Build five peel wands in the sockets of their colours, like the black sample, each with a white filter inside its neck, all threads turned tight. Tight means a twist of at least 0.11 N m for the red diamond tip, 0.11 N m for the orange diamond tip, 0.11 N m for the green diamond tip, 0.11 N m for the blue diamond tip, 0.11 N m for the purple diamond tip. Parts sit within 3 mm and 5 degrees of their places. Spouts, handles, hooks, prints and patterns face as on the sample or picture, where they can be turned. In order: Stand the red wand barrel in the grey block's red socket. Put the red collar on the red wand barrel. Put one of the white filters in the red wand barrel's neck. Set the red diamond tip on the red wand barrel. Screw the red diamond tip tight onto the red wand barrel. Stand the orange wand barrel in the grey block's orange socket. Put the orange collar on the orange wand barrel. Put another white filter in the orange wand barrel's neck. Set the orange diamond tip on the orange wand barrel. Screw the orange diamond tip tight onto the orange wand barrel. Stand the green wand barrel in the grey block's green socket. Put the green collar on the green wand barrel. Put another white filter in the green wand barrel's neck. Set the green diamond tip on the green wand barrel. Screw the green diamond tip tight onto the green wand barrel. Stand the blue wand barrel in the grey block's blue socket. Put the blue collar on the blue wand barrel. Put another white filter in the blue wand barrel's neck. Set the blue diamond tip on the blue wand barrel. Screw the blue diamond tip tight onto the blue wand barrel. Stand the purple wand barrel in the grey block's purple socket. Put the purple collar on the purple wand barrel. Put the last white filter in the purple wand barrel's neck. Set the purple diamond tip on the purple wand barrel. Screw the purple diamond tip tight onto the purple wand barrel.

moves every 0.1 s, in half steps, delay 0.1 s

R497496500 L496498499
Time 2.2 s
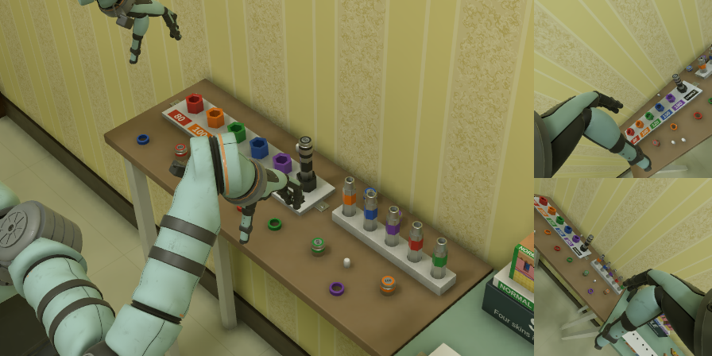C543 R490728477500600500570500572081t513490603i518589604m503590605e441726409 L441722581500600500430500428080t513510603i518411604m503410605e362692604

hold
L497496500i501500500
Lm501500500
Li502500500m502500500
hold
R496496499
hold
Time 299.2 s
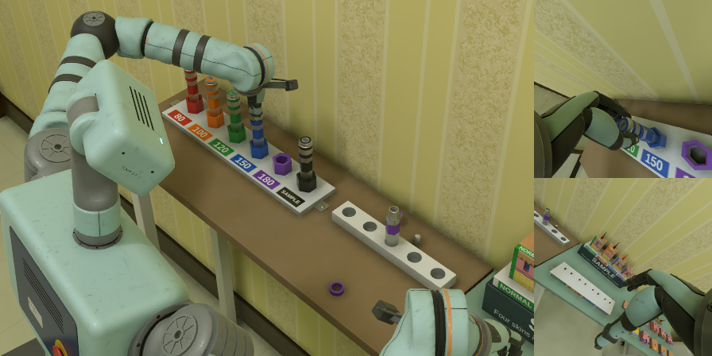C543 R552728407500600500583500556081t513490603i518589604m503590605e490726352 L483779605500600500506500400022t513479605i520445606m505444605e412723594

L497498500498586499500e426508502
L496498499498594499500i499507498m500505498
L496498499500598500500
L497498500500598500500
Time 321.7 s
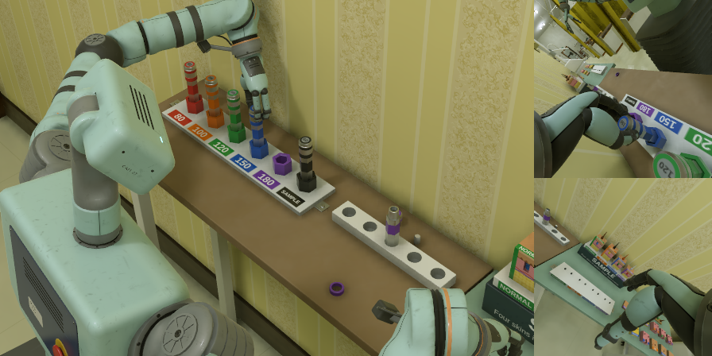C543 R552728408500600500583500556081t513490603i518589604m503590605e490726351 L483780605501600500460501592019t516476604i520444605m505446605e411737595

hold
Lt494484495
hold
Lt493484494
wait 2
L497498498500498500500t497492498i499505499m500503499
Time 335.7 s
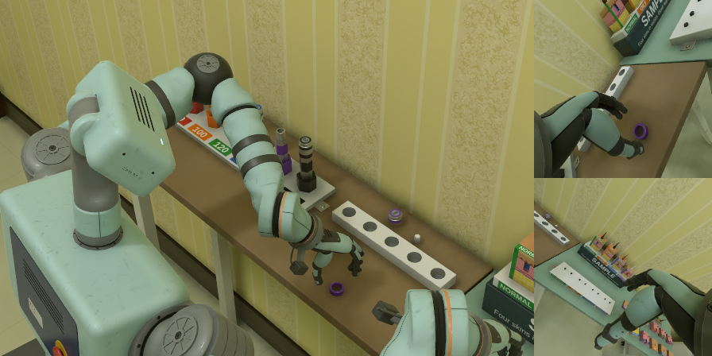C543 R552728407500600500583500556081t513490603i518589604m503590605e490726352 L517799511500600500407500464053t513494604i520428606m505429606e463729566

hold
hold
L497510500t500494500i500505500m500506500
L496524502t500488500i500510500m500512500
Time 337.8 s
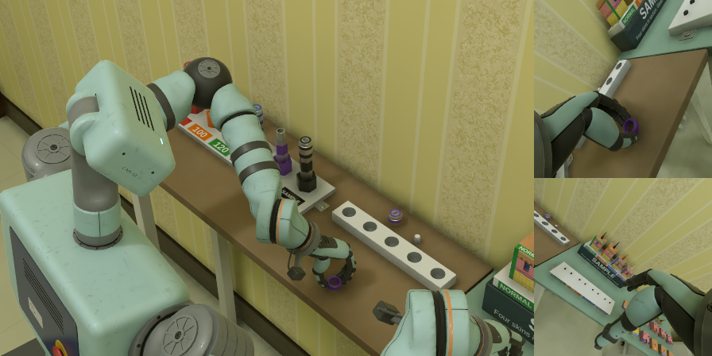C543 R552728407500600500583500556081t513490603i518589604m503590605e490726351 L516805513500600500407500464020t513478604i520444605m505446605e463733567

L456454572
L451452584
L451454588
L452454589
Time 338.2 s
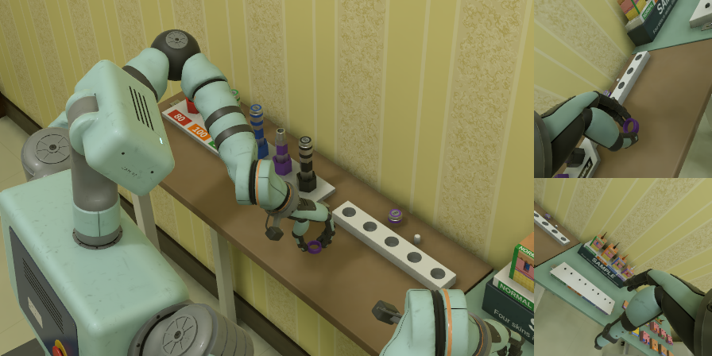C543 R552728407500600500583500556081t513490603i518589604m503590605e490726351 L507795530501600499407500465020t513478604i520444605m505446605e449726580

L454454591
L457456593
L459458594e398474525
L463460595e402474513
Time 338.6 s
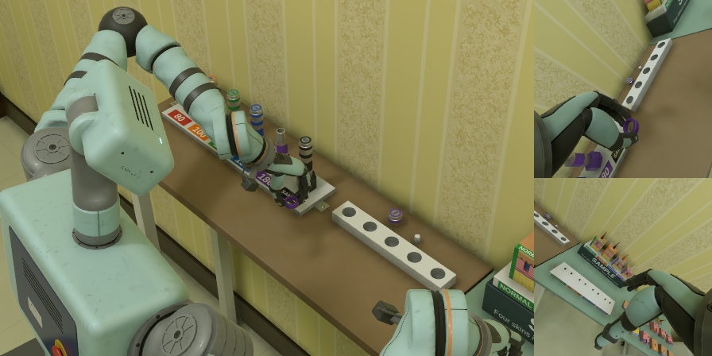C543 R552728407500600500583500556081t513490603i518589604m503590605e490726351 L498786550500600499406500465020t513478604i520444605m505446605e426720590

L466460597
L474464601
L484464601
L493472598
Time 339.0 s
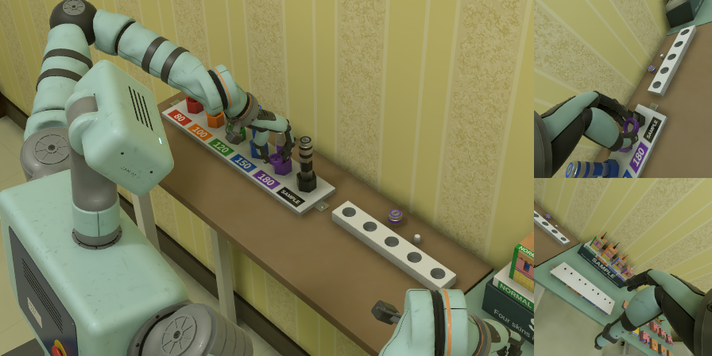C543 R552728407500600500583500556081t513490603i518589604m503590605e490726352 L492778572500600499407500464020t513478604i520444605m505446605e405715593

L502480590
L509490567
L513498542
L512504524
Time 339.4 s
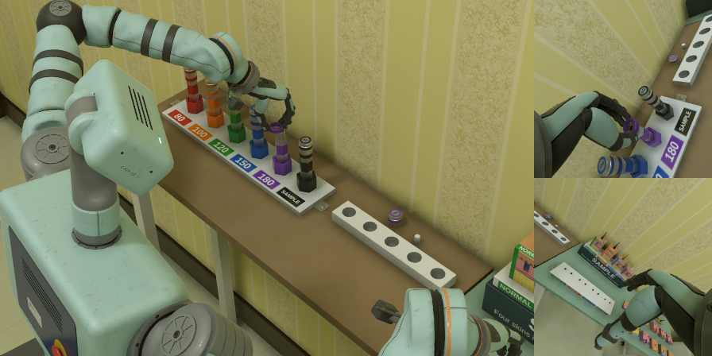C543 R552728408500600500583500556081t513490603i518589604m503590605e490726351 L493775589500600499407500464020t513478604i520444605m505446605e399716592

L506506512
hold
hold
L498498499
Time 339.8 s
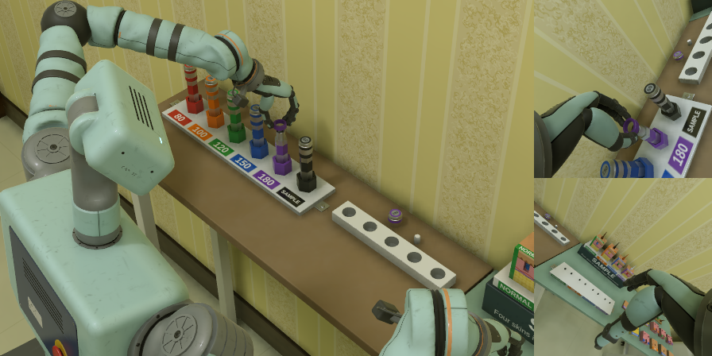C543 R552728407500600500583500556081t513490603i518589604m503590605e490726351 L494776592500600500407500464020t513478604i520444605m505446605e400717593

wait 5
L498498499
hold
hold
L497504500
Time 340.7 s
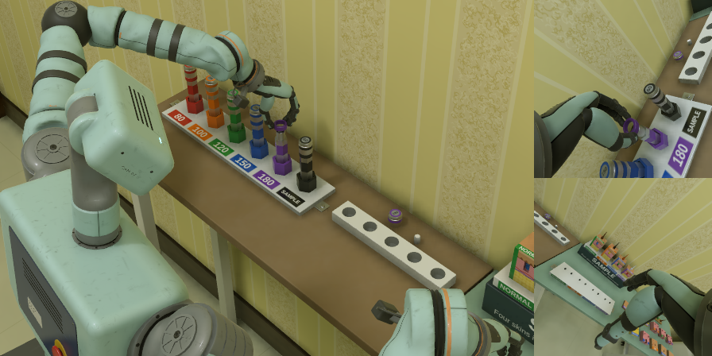C543 R552728407500600500583500556081t513490603i518589604m503590605e490726351 L495776591500600500407500464020t513478604i520444605m505446605e400717593

L497510500
L497514500
L497516500501500498500
L497518500
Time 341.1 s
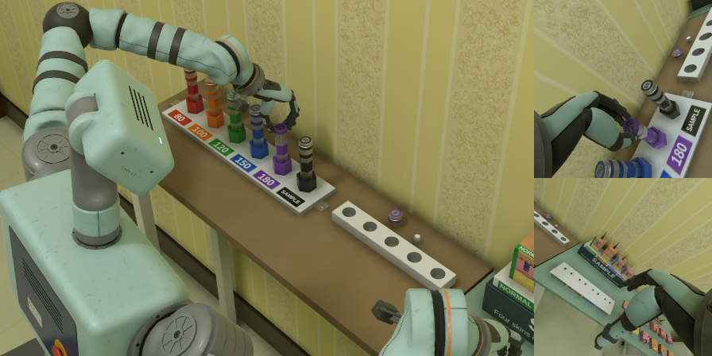C543 R552728407500600500583500556081t513490603i518589604m503590605e490726351 L495779592500600500407500464020t513478604i520444605m505446605e401718593

L497518500
L498512499
L498506499
hold
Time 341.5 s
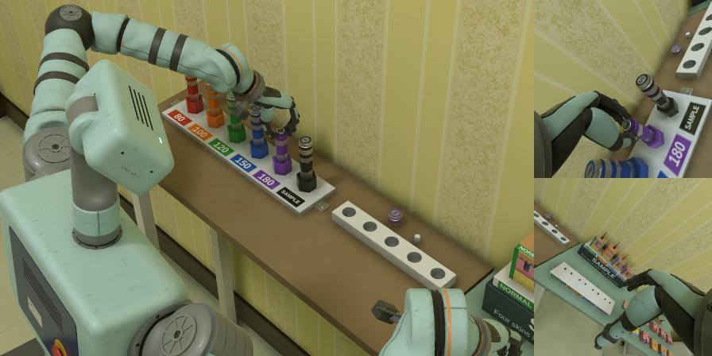C543 R552728407500600500583500556081t513490603i518589604m503590605e490726351 L495783592500600500407501464020t513478604i520444605m505446605e401719594

hold
hold
L497498500500498500500t500496499i500502499m500502499
L497498500500496500500t500501500i500501500m500501500
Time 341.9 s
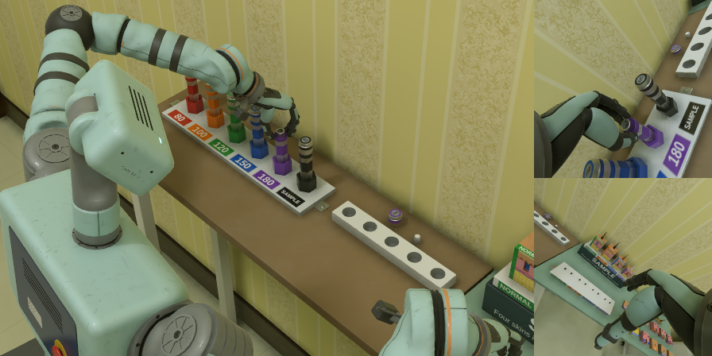C543 R552728407500600500583500556081t513490603i518589604m503590605e490726351 L495783592501600500407501464020t513478604i520444605m505446605e401719594

Li500499500m500499500
Lt500501500i500498500m500498500
Lt500502500i500497500m500497500
L498496499t500503500i500497500m500497500
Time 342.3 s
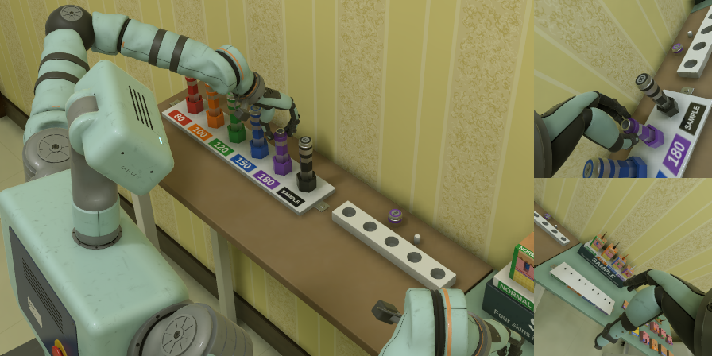C543 R552728407500600500583500556081t513490603i518589604m503590605e490726351 L495783592500600500407500463024t513480604i520442605m505445605e401719594

L498490499500502500500t500507500i500494500m500491500
L497482500500504500500t500505500
L498466499500508500500i500496500
L502452497500510500500
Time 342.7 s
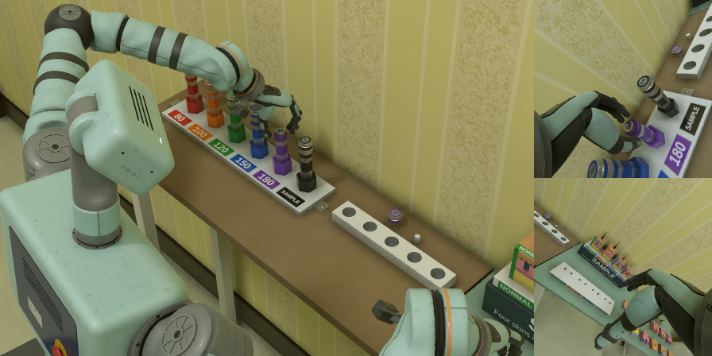C543 R552728407500600500583500556081t513490603i518589604m503590605e490726351 L495781592500600500407500464035t513485604i520437605m505438606e401719593

L511446488500514500500e506480495
L525446477500518500500e521482496
L547462458500518500500e545486497
L565482444500518500500
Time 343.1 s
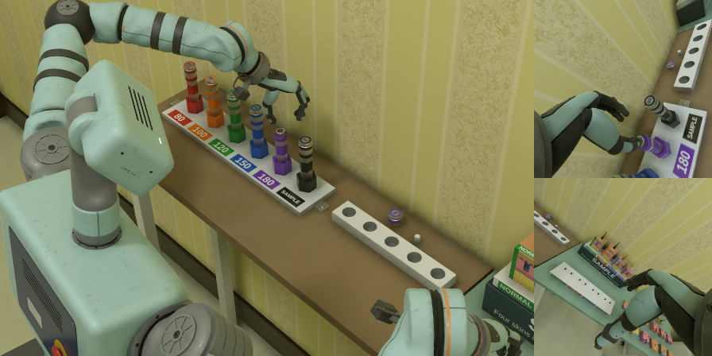C543 R552728407500600500583500556081t513490603i518589604m503590605e490726352 L499770588500600500403500476038t513486604i520436605m505435606e402715593

L575498434500520500500
L578510431498520499500
L579518432500518497500
L578524431501518498500
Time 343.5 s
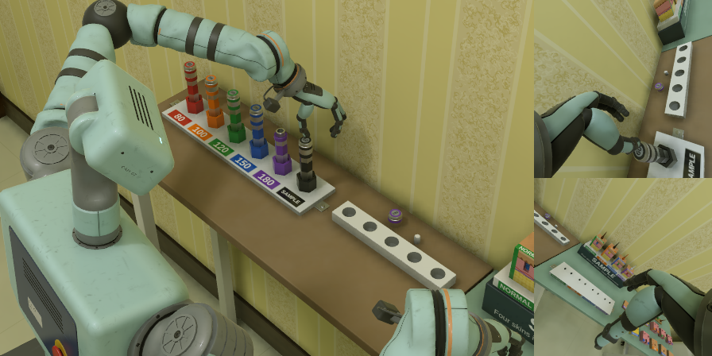C543 R552728407500600500583500556081t513490603i518589604m503590605e490726351 L514770575500600500401500489038t513486604i520436605m505435606e419715591

L576528432501520498500
L576532432500520497500e588526467
L575534434498518499500
L574536436498518499500
